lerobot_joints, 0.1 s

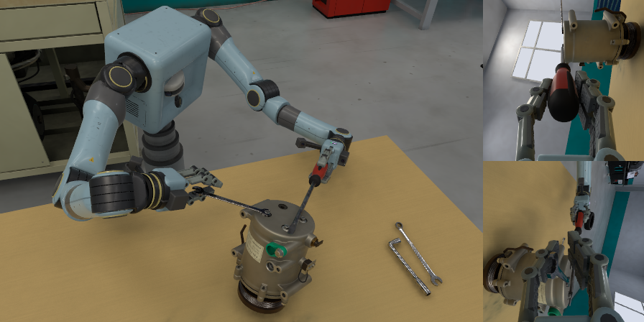R joints 61 62 77 116 -106 38, 522 -446 246, 29 83 -48, 15 46 88, 13. L joints 72 -20 31 96 -71 -3, 682 -191 154, 4 -96 27, 1 -27 -96, 30. Torso joints 201. Camera 851 -938 824, -35 67 -65, 88 47 1
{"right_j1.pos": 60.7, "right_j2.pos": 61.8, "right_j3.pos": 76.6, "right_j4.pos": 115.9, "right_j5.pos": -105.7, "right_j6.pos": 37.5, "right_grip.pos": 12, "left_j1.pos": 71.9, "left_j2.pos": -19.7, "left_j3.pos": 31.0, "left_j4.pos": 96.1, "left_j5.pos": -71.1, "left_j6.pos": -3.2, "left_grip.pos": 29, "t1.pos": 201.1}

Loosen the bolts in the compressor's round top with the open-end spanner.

{"right_j1.pos": 61.6, "right_j2.pos": 61.6, "right_j3.pos": 75.4, "right_j4.pos": 115.1, "right_j5.pos": -106.4, "right_j6.pos": 36.9, "right_grip.pos": 13, "left_j1.pos": 72.1, "left_j2.pos": -19.6, "left_j3.pos": 30.7, "left_j4.pos": 96.2, "left_j5.pos": -71.3, "left_j6.pos": -3.2, "left_grip.pos": 1, "t1.pos": 201.2}
